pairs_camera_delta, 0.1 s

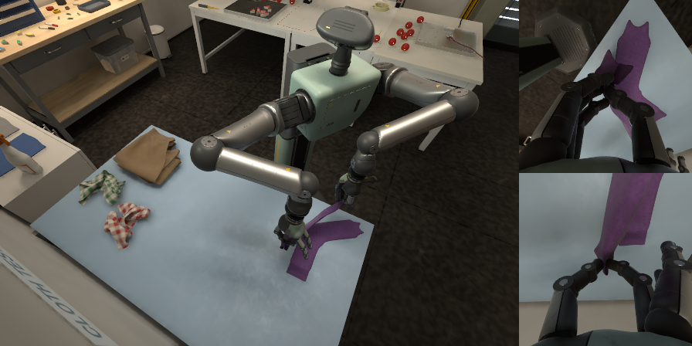R 99 249 900, -9 70 71, 89 37 -26, 1, tips 0 -11 145, 23 84 142, 0 7 146, -23 84 142. L 345 106 1010, -1 60 80, 9 80 -59, 0, tips 0 7 144, 23 2 144, 0 -10 148, -23 1 145. Base. Camera 1824, 0 -60 -80

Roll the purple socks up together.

R: position x=-1 y=+1 z=+8 grip=-1 thumb thumb_x=+0 thumb_y=+4 thumb_z=-2 index index_x=+0 index_y=+0 index_z=+0 middle middle_x=+0 middle_y=-5 middle_z=-2 ring ring_x=+0 ring_y=+0 ring_z=+0 | L: position x=-2 y=+1 z=+8 grip=+1 thumb thumb_x=+0 thumb_y=-10 thumb_z=-5 index index_x=+0 index_y=+0 index_z=+0 middle middle_x=+0 middle_y=+10 middle_z=-4 ring ring_x=+0 ring_y=+1 ring_z=-1 | base forward=+0 left=+0 turn_left=+0.0
